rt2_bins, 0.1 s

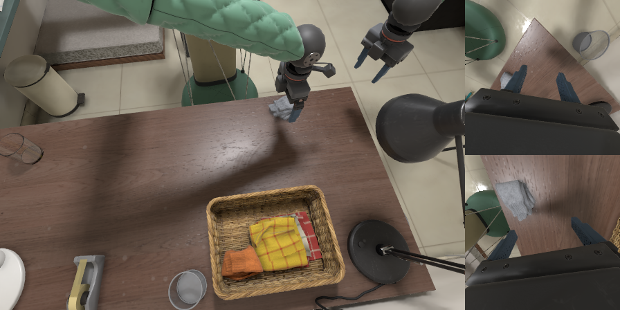R 605 126 142, 0 -1 -100, 100 1 0, 109. L 579 384 182, 0 0 -100, 93 37 0, 60. Base. Camera 989 -122 740, -39 8 -92, 22 97 -1

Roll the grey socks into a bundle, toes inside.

0 117 136 119 128 128 129 2 128 128 128 128 128 128 117 128 128 128
